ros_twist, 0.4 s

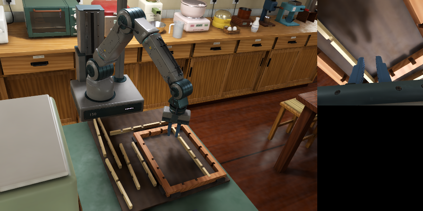R 552 190 872, 0 0 -100, -52 -85 0, 22. Base. Camera 1312 -317 1627, -72 40 -56, 41 91 12

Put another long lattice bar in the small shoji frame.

twist: {linear: {x: -0.157, y: -0.096, z: 0.000}, angular: {x: 0.01, y: -0.01, z: -1.19}}
gripper: {position: 0.022}
cmd_vel: {linear: {x: 0.000, y: 0.000}, angular: {z: 0.000}}
